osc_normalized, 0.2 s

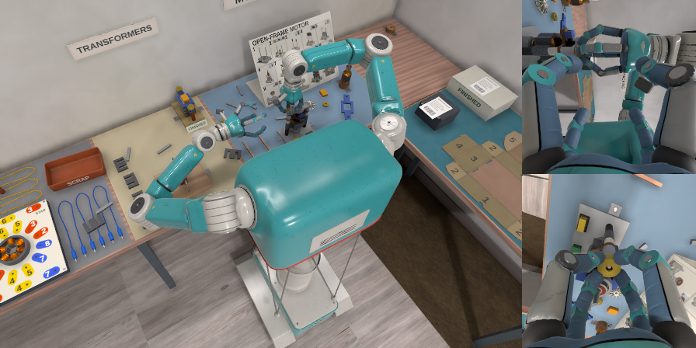R 385 -134 152, 0 1 -100, 93 -36 -1, 18, tips 0 -15 123, 16 0 122, 0 17 123, -16 0 123. L 372 4 204, 8 -100 -1, 71 5 71, 76, tips 0 44 123, 45 0 123, 0 -45 123, -45 0 123. Base. Camera -368 390 1128, 47 -26 -84, -46 -89 1

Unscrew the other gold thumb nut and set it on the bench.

[0.002, -0.006, 0.001, 0.002, -0.002, 0.701, 0.94, 0.000, 0.000, 0.000, 0.000, 0.000, 0.000, 0.000, 0.000, 0.000, 0.000, 0.000, 0.000, 0.000, 0.000, 0.000, 0.000, 0.000, 0.000, -0.21, 0.000, 0.000, 0.000, 0.000, 0.000, 0.000, 0.000, 0.000, 0.000, 0.000, 0.000, 0.000, 0.000, 0.000, 0.000]
